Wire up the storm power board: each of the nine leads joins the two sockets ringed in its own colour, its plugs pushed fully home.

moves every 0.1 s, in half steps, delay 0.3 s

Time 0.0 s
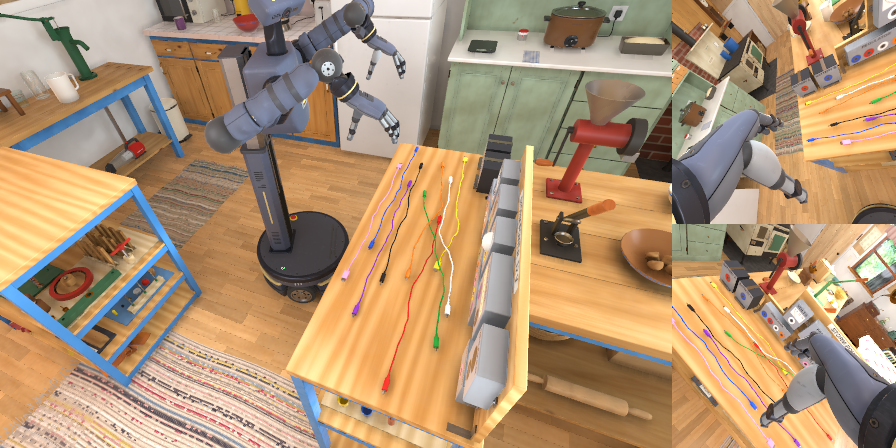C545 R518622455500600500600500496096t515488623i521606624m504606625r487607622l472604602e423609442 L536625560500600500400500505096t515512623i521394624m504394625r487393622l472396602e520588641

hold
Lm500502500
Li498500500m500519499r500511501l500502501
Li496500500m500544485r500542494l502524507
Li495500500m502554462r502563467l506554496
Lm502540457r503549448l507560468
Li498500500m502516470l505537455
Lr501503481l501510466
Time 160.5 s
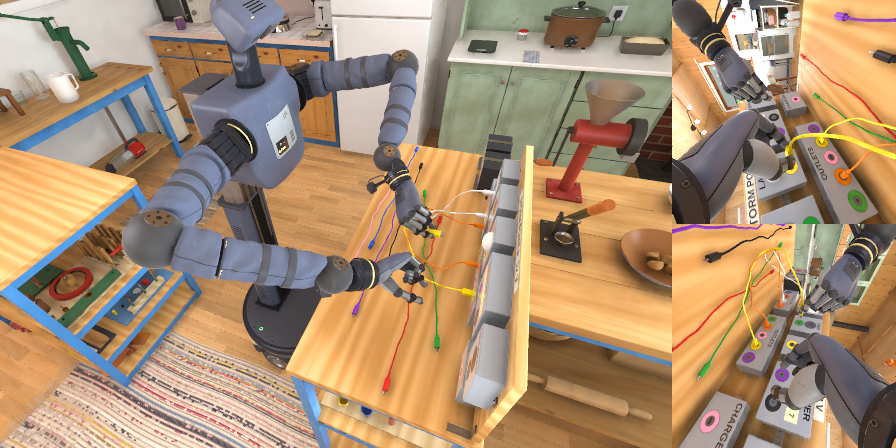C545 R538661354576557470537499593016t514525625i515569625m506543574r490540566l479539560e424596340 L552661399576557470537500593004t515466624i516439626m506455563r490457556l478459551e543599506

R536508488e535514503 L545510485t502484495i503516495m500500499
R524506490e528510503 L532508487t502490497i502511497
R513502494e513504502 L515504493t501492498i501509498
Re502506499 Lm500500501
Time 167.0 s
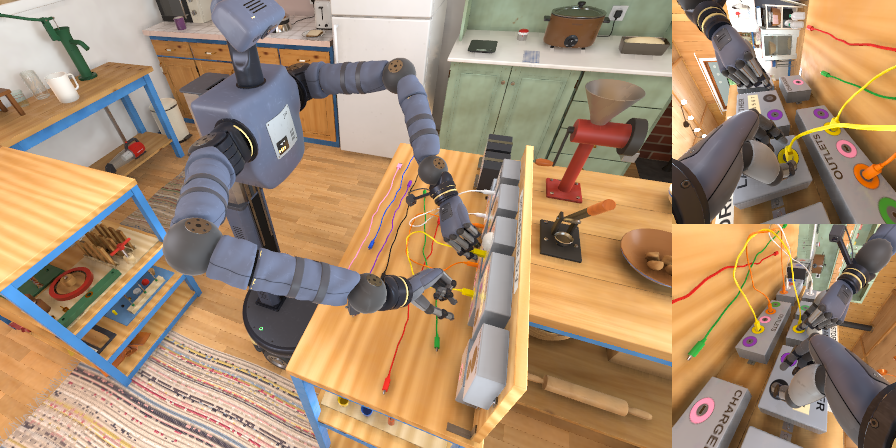C545 R553665347576557470537500593011t515528625i515566626m506543574r490540566l479539560e437602341 L576665386571562467540503592015t515474624i515431625m506456569r490459561l478460556e539600495

R447494518503514501500 L446490548499484503500m500500502
R450498515505522503500 L457498559497474505500m500500502
R463506508508526504500 L478508558497470505500m500500502l501501501
R476512504508528504500 L495514554497468505500m500500502
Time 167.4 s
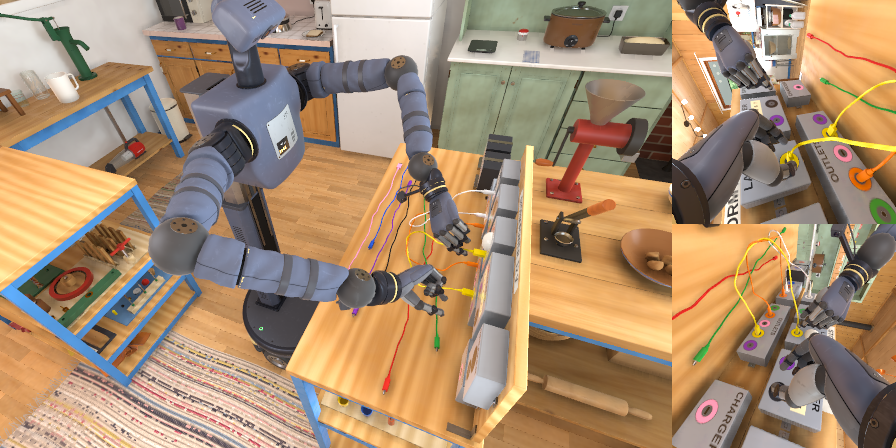C545 R546664349575557468539500592011t515528625i515566626m506543574r490540566l479539560e432601340 L569663390572562469538503593016t515475624i515431626m506457571r490460566l478460558e541599499

R483514499508528504500 L501516552497466505500e506512525
R485514499505528503500 L502516554498466507500
R485512499505528503500 L500514555498466507500
R487512498507528502500e497512497 L500514555497466505500
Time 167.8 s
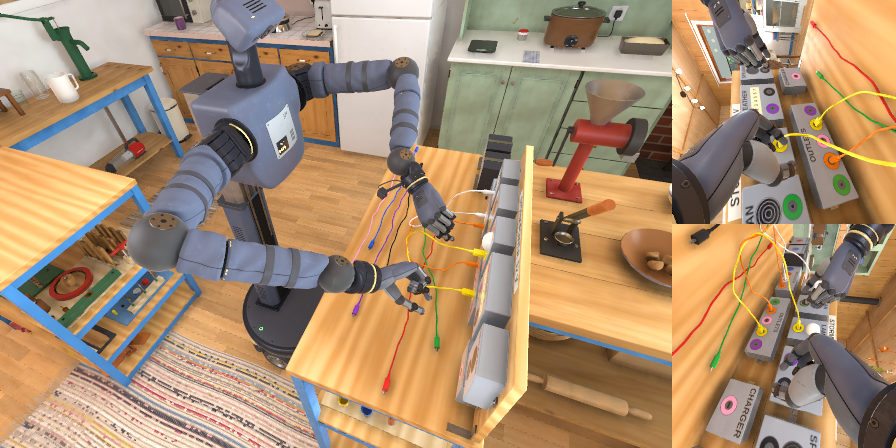C545 R539665351567561457557496582011t515528625i515566626m506543574r490540566l479539560e425598340 L565665404574565484515507599016t515475624i515431626m507457573r490460566l479461559e544604508

R489514498507528502500e494520496 L502516554497466505500
R490516495508528504500e499524496 L503516554497466505500
R490514495508528504500e501522497 L503516552498466507500
R489512498507528502500e501524497 L501514552498468507500
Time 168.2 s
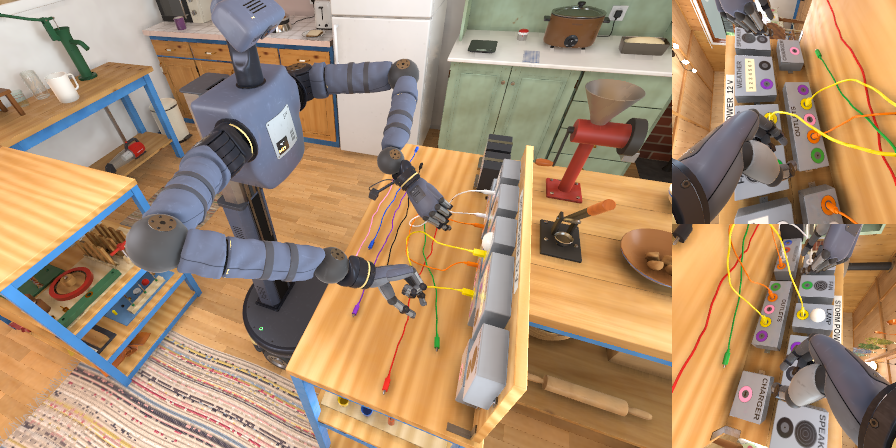C545 R535668350555564447573493568011t515528625i515566626m506543574r490540566l479539560e424599340 L565668416573568501490509599016t515475624i515431626m507457574r490460566l479461559e545607512

R489514498507528502500e506524498 L501514552499468504500
R490510497505524503500e508518499 L501510542499474503500
R496506499 L501506521499486503500
R500502500500504500500
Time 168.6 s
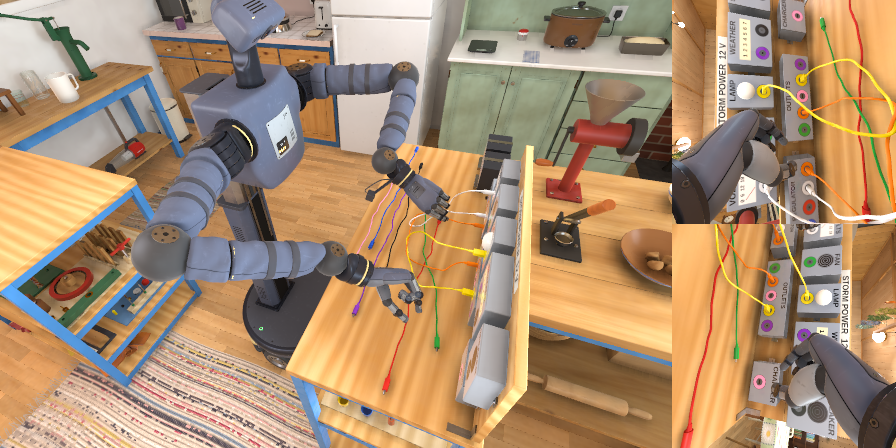C545 R532672348542569441586492551011t515528625i515566626m506543574r490540566l479539560e424604339 L565672428568572517466510593016t515475624i515431626m507457574r490460566l479461559e546610515

hold
hold
hold
hold
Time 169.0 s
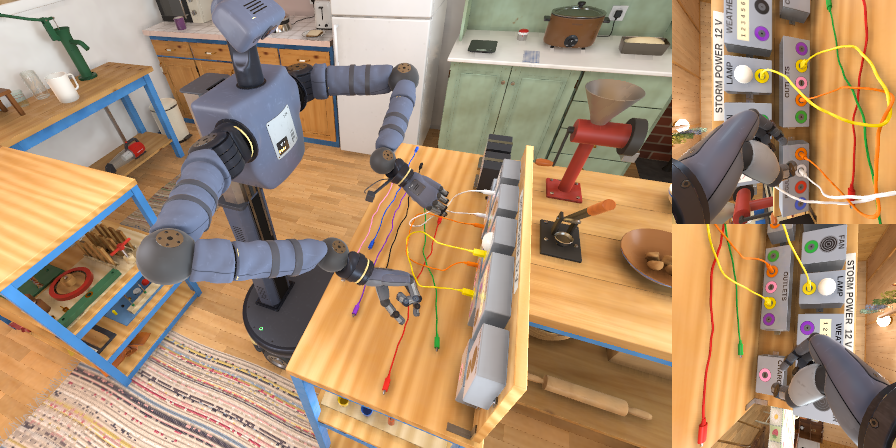C545 R531673348536570438590492543011t515528625i515566626m506543574r490540566l479539560e425606339 L565673433565573523457510590016t515475624i515431626m507457574r490460566l479461559e546611516

L502500499
R501498502
hold
hold
R500500500
